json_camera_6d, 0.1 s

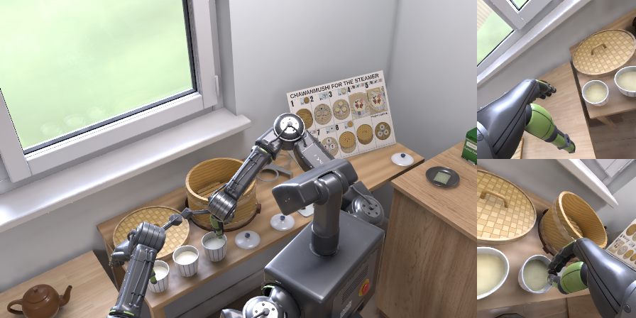R -61 227 1643, 6 80 60, -14 -58 80, 9, tips 15 34 124, 24 57 125, 6 58 126, -10 41 63, -21 39 57. L -269 297 1415, 5 80 60, 75 36 -55, 96, tips 15 12 123, 21 -106 124, 4 -106 125, -13 -107 122, -28 -104 102. Base. Camera 1263, -5 -80 -60
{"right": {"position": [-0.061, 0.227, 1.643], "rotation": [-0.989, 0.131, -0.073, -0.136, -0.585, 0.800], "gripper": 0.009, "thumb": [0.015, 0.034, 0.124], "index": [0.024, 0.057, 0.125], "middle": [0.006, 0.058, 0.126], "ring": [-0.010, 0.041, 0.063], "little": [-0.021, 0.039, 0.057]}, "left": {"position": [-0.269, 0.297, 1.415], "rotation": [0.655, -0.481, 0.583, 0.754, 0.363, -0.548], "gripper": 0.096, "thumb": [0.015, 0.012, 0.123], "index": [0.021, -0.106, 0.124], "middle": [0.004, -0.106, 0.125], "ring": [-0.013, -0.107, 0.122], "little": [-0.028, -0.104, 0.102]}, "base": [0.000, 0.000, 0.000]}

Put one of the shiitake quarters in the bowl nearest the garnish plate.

{"right": {"position": [-0.060, 0.230, 1.645], "rotation": [-0.989, 0.129, -0.077, -0.138, -0.585, 0.800], "gripper": 0.000, "thumb": [0.015, 0.037, 0.124], "index": [0.023, 0.056, 0.125], "middle": [0.006, 0.057, 0.125], "ring": [-0.010, 0.041, 0.063], "little": [-0.021, 0.039, 0.057]}, "left": {"position": [-0.268, 0.296, 1.415], "rotation": [0.655, -0.480, 0.584, 0.754, 0.363, -0.547], "gripper": 0.096, "thumb": [0.015, 0.012, 0.123], "index": [0.021, -0.106, 0.124], "middle": [0.004, -0.106, 0.125], "ring": [-0.013, -0.107, 0.122], "little": [-0.028, -0.104, 0.102]}, "base": [0.000, 0.000, 0.000]}
